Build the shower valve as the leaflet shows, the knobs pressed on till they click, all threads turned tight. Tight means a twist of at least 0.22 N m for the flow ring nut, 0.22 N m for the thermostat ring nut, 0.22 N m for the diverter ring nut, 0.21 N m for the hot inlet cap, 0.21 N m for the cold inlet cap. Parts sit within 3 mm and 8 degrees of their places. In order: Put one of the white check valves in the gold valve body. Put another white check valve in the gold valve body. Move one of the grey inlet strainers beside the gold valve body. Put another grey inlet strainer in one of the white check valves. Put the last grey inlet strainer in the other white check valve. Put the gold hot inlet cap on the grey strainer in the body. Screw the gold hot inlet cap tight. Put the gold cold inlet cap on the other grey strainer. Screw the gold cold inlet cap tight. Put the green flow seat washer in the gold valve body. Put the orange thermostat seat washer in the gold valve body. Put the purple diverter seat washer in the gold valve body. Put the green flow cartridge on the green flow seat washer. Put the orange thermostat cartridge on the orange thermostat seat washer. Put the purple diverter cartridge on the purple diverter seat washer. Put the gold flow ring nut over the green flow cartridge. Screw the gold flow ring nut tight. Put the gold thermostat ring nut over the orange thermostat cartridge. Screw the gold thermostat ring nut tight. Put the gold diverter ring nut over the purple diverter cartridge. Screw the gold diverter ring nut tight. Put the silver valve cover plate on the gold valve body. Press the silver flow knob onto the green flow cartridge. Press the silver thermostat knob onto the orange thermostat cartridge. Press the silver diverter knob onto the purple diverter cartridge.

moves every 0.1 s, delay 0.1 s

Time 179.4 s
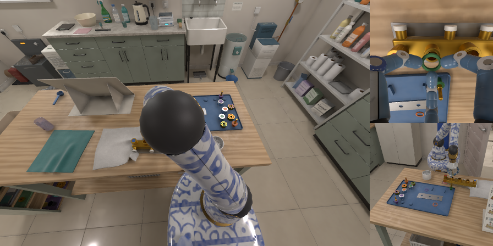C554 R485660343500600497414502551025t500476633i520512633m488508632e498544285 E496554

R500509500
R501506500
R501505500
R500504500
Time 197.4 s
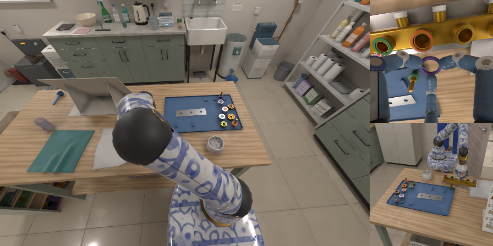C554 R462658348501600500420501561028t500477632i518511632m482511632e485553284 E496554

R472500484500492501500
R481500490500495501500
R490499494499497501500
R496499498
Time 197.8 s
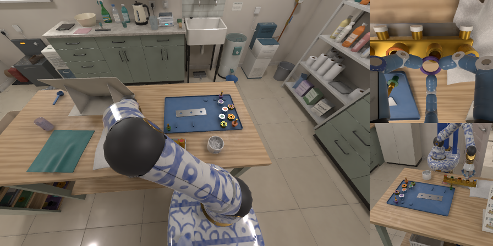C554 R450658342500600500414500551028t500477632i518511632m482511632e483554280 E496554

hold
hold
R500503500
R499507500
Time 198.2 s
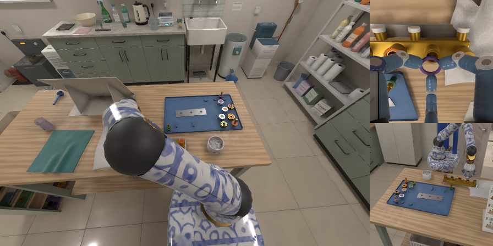C554 R450658342500600500414500551028t500477632i518511632m482511632e482554280 E496554

R499511501i497497498m504497498e493507500
R499512501
R499510500
R500508500
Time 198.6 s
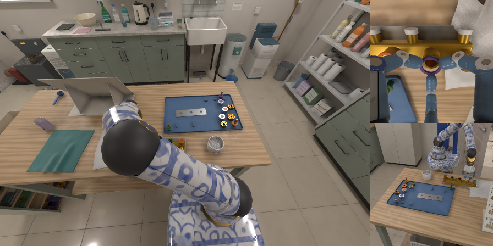C554 R449663342500600499414500551028t500476632i518510632m482511632e480557281 E496554

R501506500
R500504500
R500502500
R500502500
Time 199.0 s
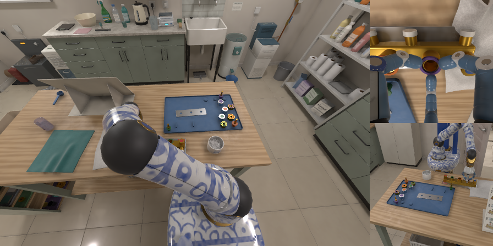C554 R449665342500600500414500551028t500476632i518510631m482510632e479558282 E496554

hold
hold
R500501500
R500500500
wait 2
R499501500
R499502500
R500502500
hold
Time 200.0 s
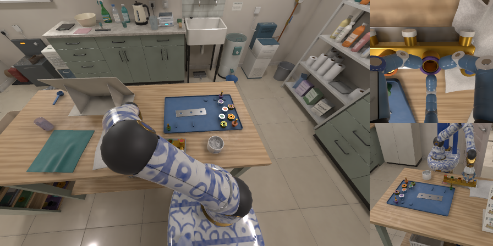C554 R449665342500600500414500551028t500476632i519510632m482510632e479558282 E496554

hold
R500502500500499500500t500502499i498499499m502498499
R500502500500498500500t500500501i499500500m501500500
R500501500500498500500t500499500i501500500m499501500
R500501500500498500500t500498500i502501500m498501500
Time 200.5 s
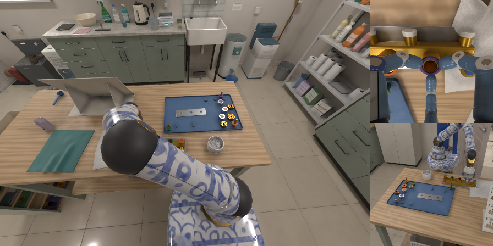C554 R449665342500600500413500549028t500476632i519510632m481510632e479558282 E496554

R500501500500498500500t500497500i503501500m497502500
Rt500496500i503502500m497502500
R501495500500499500500t500493501i508505501m492504501
R501488501m493504501
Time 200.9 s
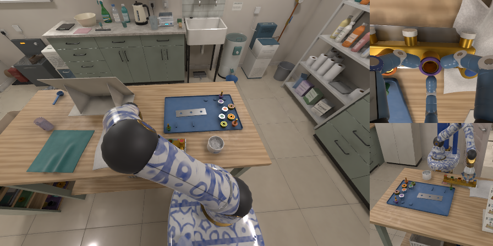C554 R449665342500600500412500547038t500471632i523513632m477513632e480557282 E496554

R502480502m495503501
R506476505500501500500
R513482511500502500500i501501501
R519492516500503500500
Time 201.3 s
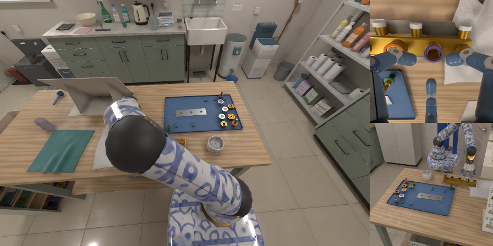C554 R451657344500600500412500548048t500467633i528516633m473516633e483554281 E496554

R517498515
R512500510500501500500e499501504
R506500505e498502500
Re499501500
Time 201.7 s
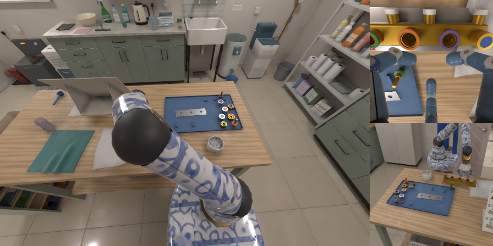C554 R458656350499600500414500550049t500467633i528516633m472516633e484553284 E496554

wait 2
Rt500500501m499501501
Rt500494506i505503505m494503506
Rt500479513i518511513m481511513
Rt500466513i528516513m471517513
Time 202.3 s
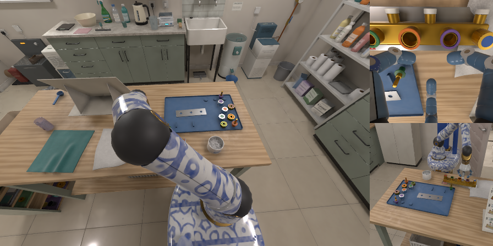C554 R458656350500600500414500550065t500459640i535520640m465520640e484553284 E496554

Rt500460507i532518508m468519508
Ri523513502m477513502
Rt500485498i515509498m485508498
Rm494504499
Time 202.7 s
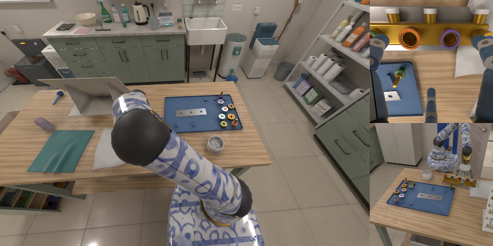C554 R458656350500600500414500550142t500420647i568539647m432539647e484553284 E496554

Ri503502499m497502499
hold
Rt500505500i497498500m502499500
R500499500t500512500i492495500m507496500
R501498501t500512500i489494500m510494500
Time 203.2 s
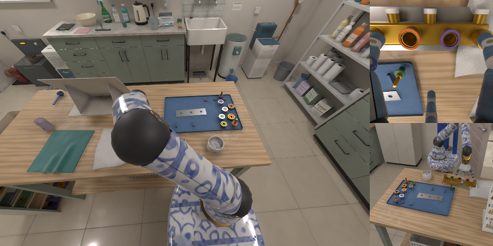C554 R458656350500600500414500550142t500421647i568540647m431540647e484553284 E496554

R502497502500501500500t500510500i490494500m510494500
R503497502t500506500i490494500m509495500
R504497503t500505500i490494500m510494500
R506497505t500504500i490494500m510494500
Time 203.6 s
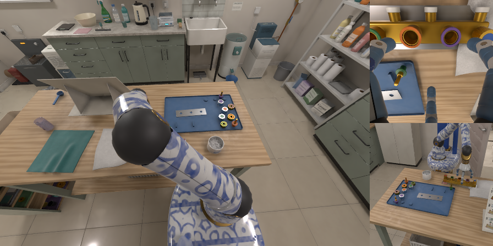C554 R458655350500600500414500551114t500434647i555532647m443533647e485553284 E496554

R506498505t500506500i490494500m509494500
R506499505t500507500i490494500m510494500
R507499505t500508500i490494500m510494500
R507499506t500508500i490494500m510494500
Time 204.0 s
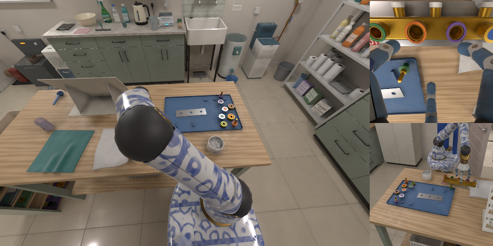C554 R461654353500600500414500551090t500442647i543525647m455525647e486552286 E496554

R506499506500501500500t500509500i490494500m510494500
R506499505t500509500i489494500m511494500
R506499505t500509500i489494500m511494500
R506499505t500512500i489494500m511494500
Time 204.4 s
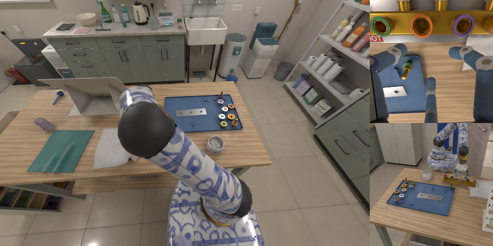C554 R464654355500600500414500552064t500453647i531518647m467518647e487552288 E496554

R506499505t500512500i489494500m511494500
R506500505t500513500i495497500m510494500
R507500506t500513500i495497500m506497500
R506499506500501499500t500513500m504498500
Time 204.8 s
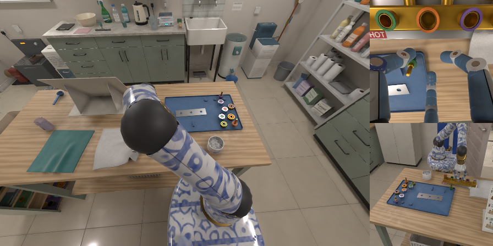C554 R467654357500600500414500552037t500468647i521512647m480511647e488552289 E496554

R506499505t500504498i493496497m507496497
R506500505t500513494i481489490m519489490
R507500505t500502499i498499499m502499499
R506500505t500511497i491495495m509495495
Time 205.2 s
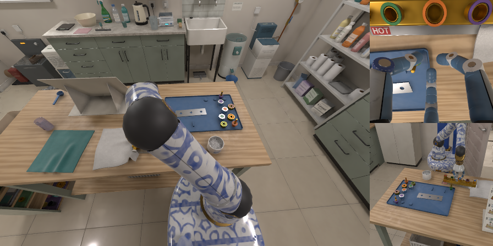C554 R469654360500600499415501552009t500481644i508505642m492505642e488552291 E496554

R506500505t500495503i510506505m490506505
R506500505t500497503
R506499505501501500500
R506499505
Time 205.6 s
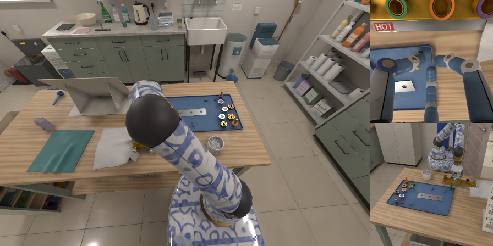C554 R472654362500600499415501553018t500480646i514508645m487508645e488552292 E496554

R507500505
R507500506
R506500506
R506500505
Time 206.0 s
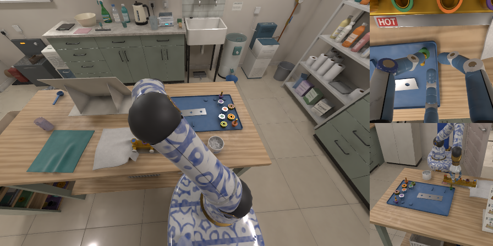C554 R475654364500600500415500553025t500479647i518510647m483510647e489552294 E496554

R506500505500501500500
R506499505
R506499505e499502503
R506500505e499502503
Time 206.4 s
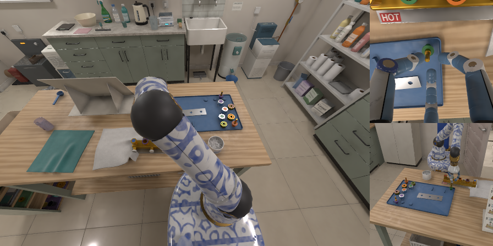C554 R477654366500600500416500554025t500479647i518510647m483510647e490553295 E496554

R505500505e500502503
R504500504
R503500502
R502500501
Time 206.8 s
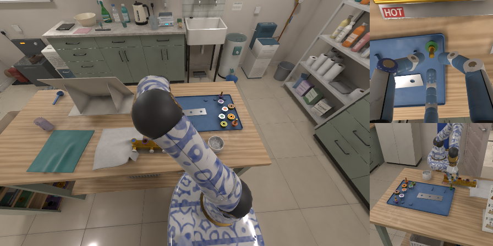C554 R480653368500600500416500554025t500479647i518510647m483510647e490553297 E496554

hold
hold
hold
R500504500
R500509500
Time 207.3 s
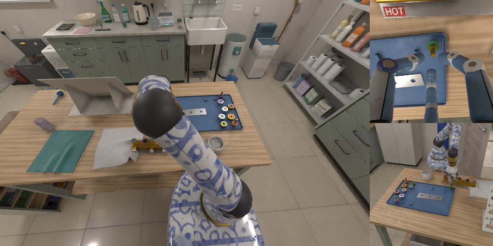C554 R480654369500600500416500554025t500479647i518510647m483510647e490554297 E496554

R500514501
R500518501
R500517500
R500513500
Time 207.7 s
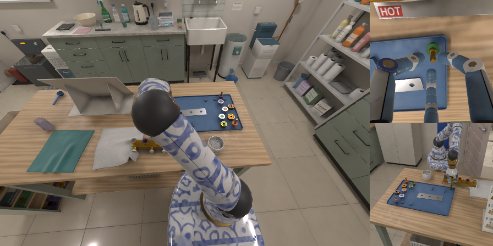C554 R480660369500600500416500554025t500479647i518510647m483510647e488556299 E496554

R500509499
R500507500
R500505500
R500503500
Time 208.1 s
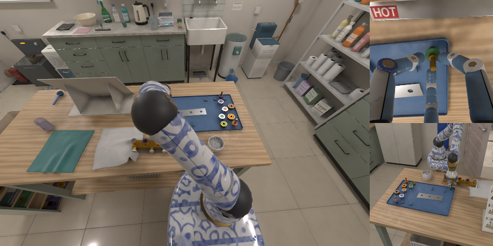C554 R480664369500600500416500554025t500479647i518510647m483510647e487557301 E496554

hold
hold
hold
Rt500506500i496498500m505497500
R501500500500499500500
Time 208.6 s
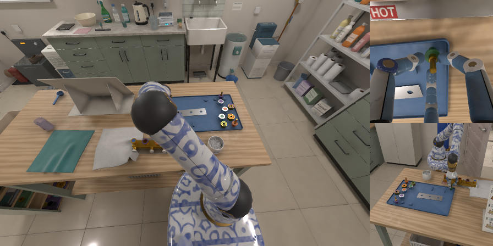C554 R480665369500600500416500554023t500481647i517510647m484510647e487558301 E496554

R501500500500498500500t500506500i496497500m505497500
R500499500500498500500t500506500i496497500m505497500
R500499500500498500500t500506500i496497500m505497500
R500500500t500506500i495497500m505497500
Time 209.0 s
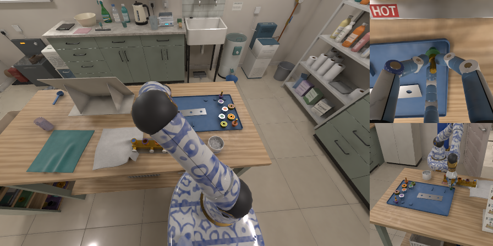C554 R480665369500600500414500551009t500489647i512507647m490506647e487557301 E496554

R500500500500498500500t500506500i497499500
R500499500t500504498i495497497m505497497
R500495500t500508494i488493492m512493492
R500489500t500512491i483490488m517490487e501496495
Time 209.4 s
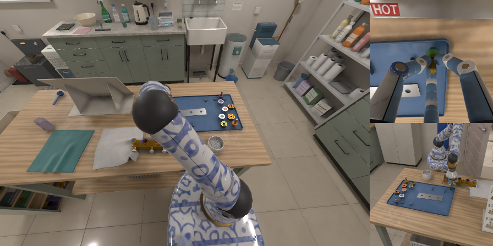C554 R480664369500600500413500550005t500491647i511506647m491505647e488557301 E496554

R500480498t500513492m517491488e503492492
R501471495m517492489e508488488
R503464487t500512494e514481480
R505461477e519476473
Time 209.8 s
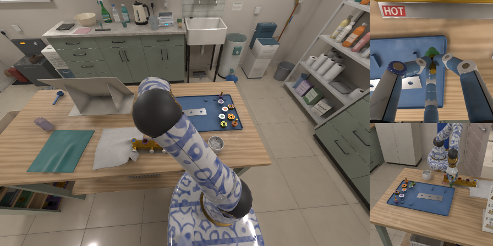C554 R480654367500600500413500550004t500492646i511506646m492504646e490554297 E496554

R507470465e524475468
R508482457499501500500e528476467
R508491460e526481473
R506497467
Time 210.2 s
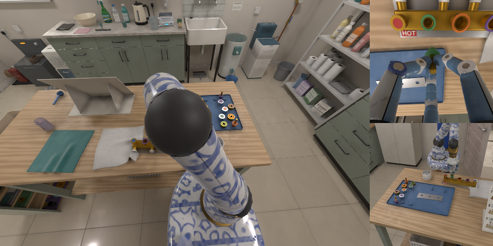C554 R484643350499600501414499551004t500492646i511506646m492504646e503541281 E496554

R504500477
R503500484
R502500492
hold
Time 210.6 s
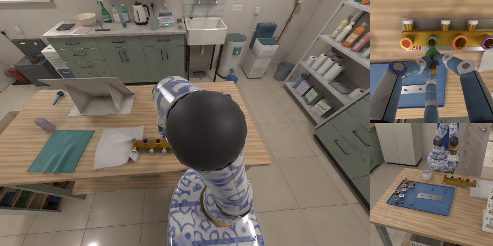C554 R485643342500600500414499551004t500492646i511506646m492504646e509538277 E496554

hold
hold
R501502499
R501506499
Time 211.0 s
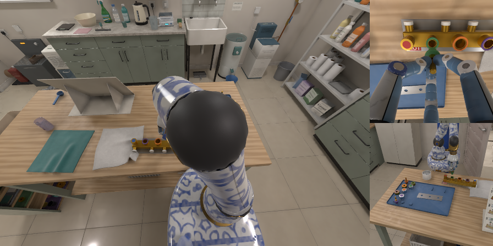C554 R485643342500600500414500551004t500492646i511506646m492504646e509538277 E496554

R500510499
R500512500
R500512500i483492490m517493490
R501511500
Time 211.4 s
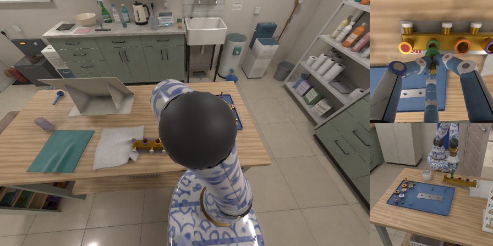C554 R485649342500600500414500551004t500492646i511506646m492505646e506539279 E496554

R501509500
R500507499
R500506500
R500507500
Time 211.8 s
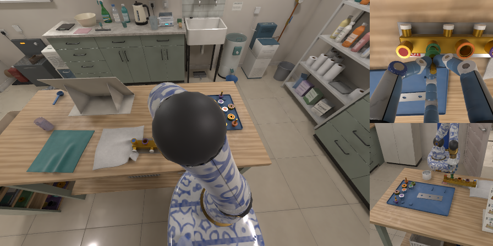C554 R485652342500600500414500551004t500492646i511506646m492505646e504540280 E496554

R500508500
R500508500
R500507500
R500506500
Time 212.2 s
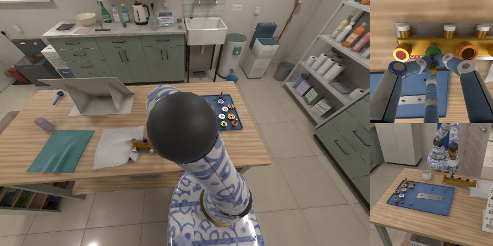C554 R485656342500600500414500551004t500492646i511506646m492505646e502541281 E496554

R500505500
R501503500
R501501500
hold
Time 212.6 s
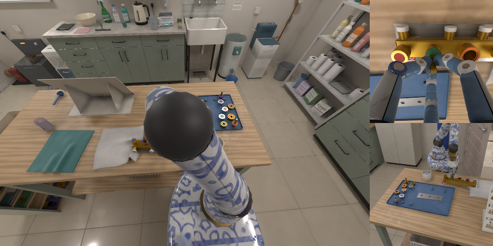C554 R485657342500600500414500551004t500492646i511506646m492505646e501542282 E496554

R500501500
hold
Rt500508496i487494493m513495493
R500501500500499500500t500503499i495498498m505498498
Rt500499500i501500500m499500500
R500501500500498500500t500499500i501500500m499501500
Rt500498500i501501500m499501500
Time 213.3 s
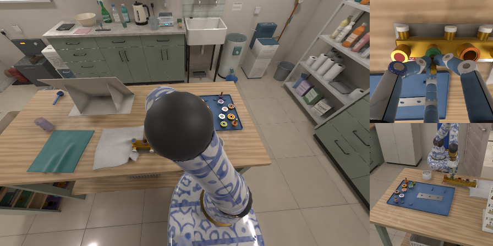C554 R485657342500600500413500549007t500491647i512507647m490505647e501542282 E496554

R500500500500498500500t500498500i502501500m498501500
R500499500t500493500i505503500m495503500
R500493500500499500500t500491500i507504500m493504500
R500486500t500492500i504503500e506496492
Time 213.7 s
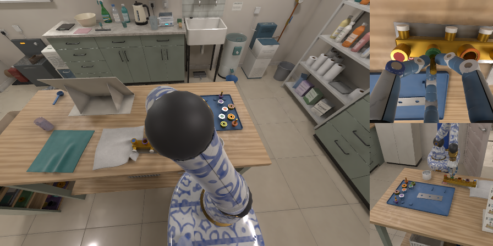C554 R485658342500600500412500547012t500488647i514508647m488507647e501542282 E496554

R503477500i501501500
R508471503
R528477511
R547487517500501499500
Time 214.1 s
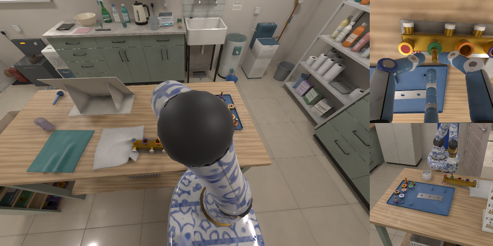C554 R487648342499600500412500547025t500480647i518510647m483510647e508538279 E496554

R556494520e516496510
R558497521e509499512
R558498521500501499500e506501515
R558499521e504503519
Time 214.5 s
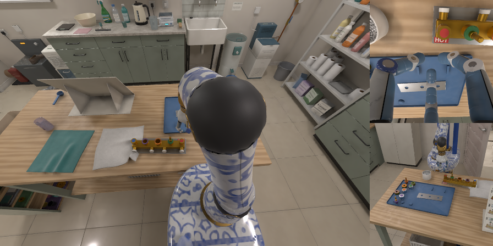C554 R510644350500600500412500548025t500480647i518510647m482510647e516536283 E496554

R558500522e501505523
R558501522e500507527
R558502521500501499500e502509531
R559502521e505511534
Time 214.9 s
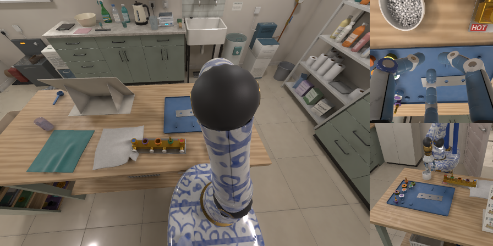C554 R535644359500600500412500548025t500480647i518510647m482510647e517538293 E496554

R559503521501501499500e508513536
R558504521e512515537
R557506521e517518539
R556509520501501500500e521520538
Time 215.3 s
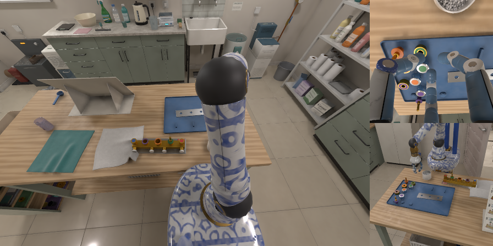C554 R564645369500600499413500550025t500480647i518510647m482510647e523546313 E496554

R547512517
R535515513
R521515507
R510513503
